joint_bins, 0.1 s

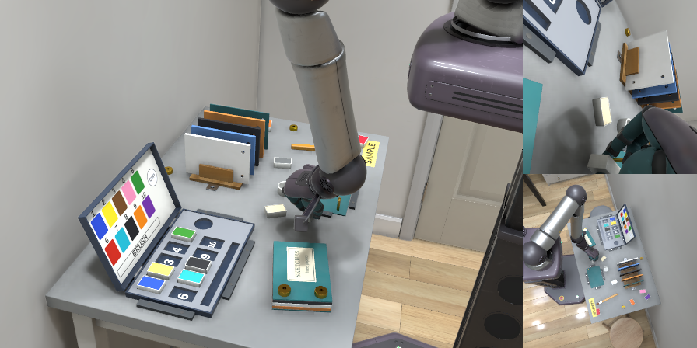R joints -51 89 -3 111 79 -44 -16, 304 55 32, -13 -49 -86, 97 -25 0, 5, tips 15 31 125, 16 57 126, 6 44 69, -10 41 61, -22 40 55. Torso joints 904. Base. Camera 27 931 705, 34 -77 -54, -90 -43 4

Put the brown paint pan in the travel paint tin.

128 128 128 128 128 128 128 0 128 128 128 128 128 128 128 128 128 128 128 128 128 128 128 128 128 128 128
